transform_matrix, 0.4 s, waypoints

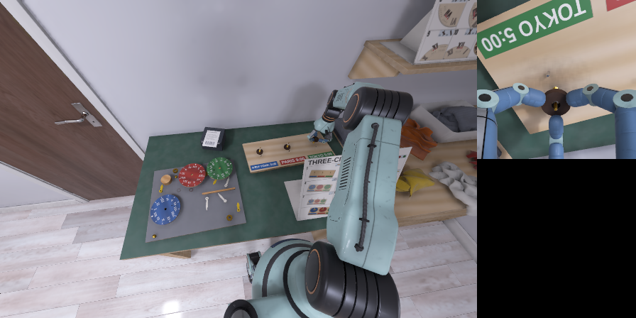R 569 -299 64, 0 0 -100, 71 70 0, 29, tips 0 -23 132, 19 11 133, -20 11 132. Base. Head -7 56. Camera 40 201 733, 56 -7 -83, -13 -99 0
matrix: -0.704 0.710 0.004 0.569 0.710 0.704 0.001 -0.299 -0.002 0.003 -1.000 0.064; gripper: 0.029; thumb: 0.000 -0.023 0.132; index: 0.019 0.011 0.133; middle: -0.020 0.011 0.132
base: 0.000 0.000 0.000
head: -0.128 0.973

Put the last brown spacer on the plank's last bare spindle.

matrix: -0.704 0.710 -0.002 0.569 0.710 0.704 0.010 -0.299 0.009 0.005 -1.000 0.061; gripper: 0.014; thumb: 0.000 -0.021 0.132; index: 0.016 0.009 0.131; middle: -0.017 0.009 0.131
